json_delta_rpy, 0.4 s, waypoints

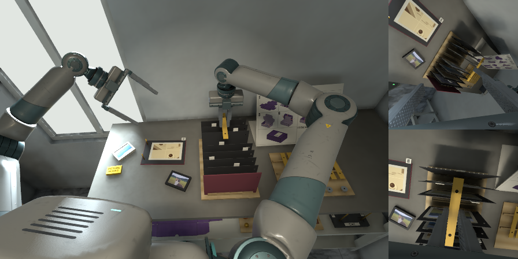R 634 -308 243, 0 0 -100, -13 -99 0, 20. L 634 5 394, -7 -66 -75, 59 -63 50, 126. Base. Camera 19 -142 907, 67 -3 -74, -12 -99 -6

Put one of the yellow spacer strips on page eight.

{"right": {"position": {"x": 59.4, "y": 155.0, "z": -30.9}, "rotation": {"roll": 0.1, "pitch": -0.4, "yaw": -0.7}, "grip": 0.00}, "left": {"position": {"x": -36.2, "y": -6.3, "z": 118.0}, "rotation": {"roll": -15.8, "pitch": -7.0, "yaw": -16.9}}, "base": {"forward": -0.1, "left": -0.1, "turn_left": 0.0}}
